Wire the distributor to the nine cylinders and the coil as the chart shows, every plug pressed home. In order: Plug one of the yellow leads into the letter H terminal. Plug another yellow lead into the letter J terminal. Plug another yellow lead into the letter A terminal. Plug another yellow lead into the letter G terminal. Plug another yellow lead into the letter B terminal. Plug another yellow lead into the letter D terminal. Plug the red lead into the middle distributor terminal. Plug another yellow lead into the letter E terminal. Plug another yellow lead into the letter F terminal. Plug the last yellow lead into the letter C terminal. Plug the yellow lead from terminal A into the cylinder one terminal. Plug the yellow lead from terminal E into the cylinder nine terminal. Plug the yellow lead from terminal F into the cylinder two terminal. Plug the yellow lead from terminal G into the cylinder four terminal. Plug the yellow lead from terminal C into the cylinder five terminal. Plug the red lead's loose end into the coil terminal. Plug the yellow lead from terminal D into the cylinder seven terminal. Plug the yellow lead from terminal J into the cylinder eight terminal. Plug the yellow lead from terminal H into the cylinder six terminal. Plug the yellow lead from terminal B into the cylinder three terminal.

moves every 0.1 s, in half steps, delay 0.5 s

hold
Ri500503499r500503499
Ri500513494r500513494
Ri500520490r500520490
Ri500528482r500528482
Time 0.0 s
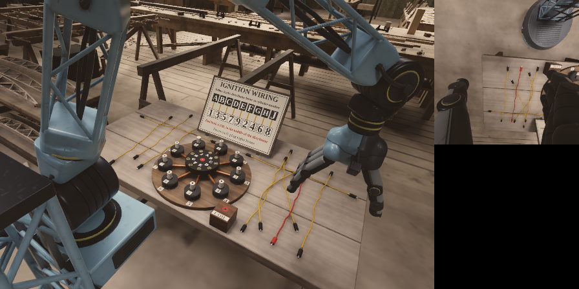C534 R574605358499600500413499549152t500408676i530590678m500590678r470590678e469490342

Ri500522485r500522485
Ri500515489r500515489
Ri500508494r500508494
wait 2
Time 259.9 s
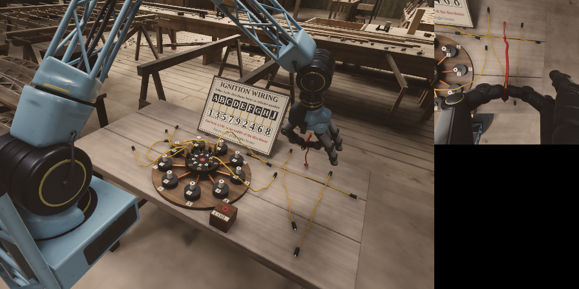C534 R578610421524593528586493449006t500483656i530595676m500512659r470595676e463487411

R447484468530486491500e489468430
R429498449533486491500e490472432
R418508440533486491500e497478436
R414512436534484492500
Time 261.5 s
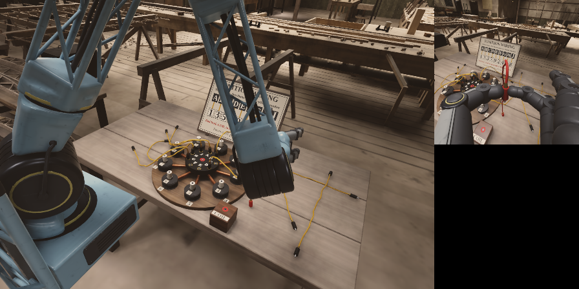C534 R537598401518531593598497482005t500483656i530595677m500512659r470595676e474475372

R482578504514494500500e590592478
R481582507513494502500e583592462
R483584505511494500500t500515490m500476485e577596462
R482584501510494502500e570602477
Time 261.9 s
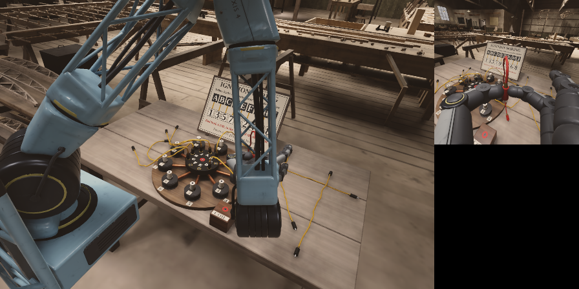C534 R533612401513519597599499487005t500483656i530595677m500512659r470595676e499492373

R476586507507496502500e561598469
R470584509506498500500e553590440
R467572506503498500500e541576430
R465560506501498501500e531564457
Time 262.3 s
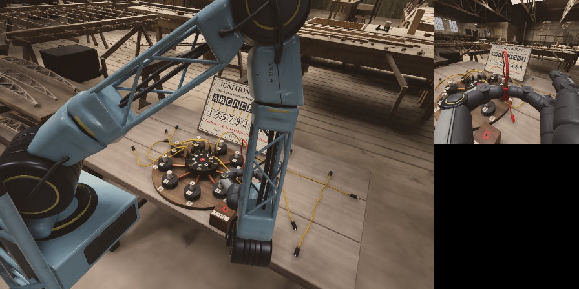C534 R529631403508507599600499492005t500483656i530595677m500512659r470595676e519511365

R472552508
R481546507
R490540501
R493536501
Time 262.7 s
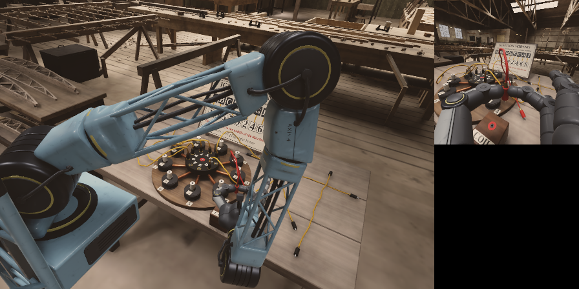C534 R524648404506500600600500494005t500483656i530595677m500511659r470595676e532532357

R496528501
R500520500
R499514499
R499510499
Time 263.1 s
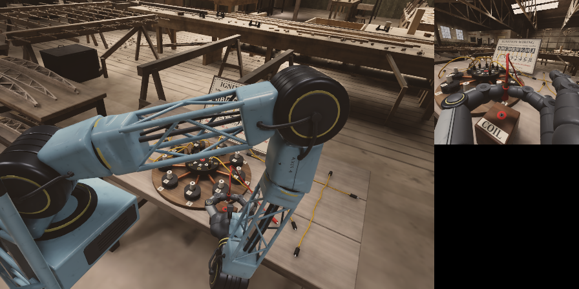C534 R519658405505499600600500495005t500483656i530595677m500511659r470595676e538545351

R500506500
hold
hold
R499504504
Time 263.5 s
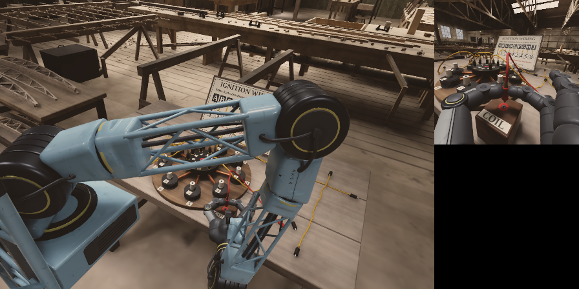C534 R518664406505500600600500495005t500483656i530595677m500511659r470595676e540552351

R497510506
R499510504
R499510501
R500508500
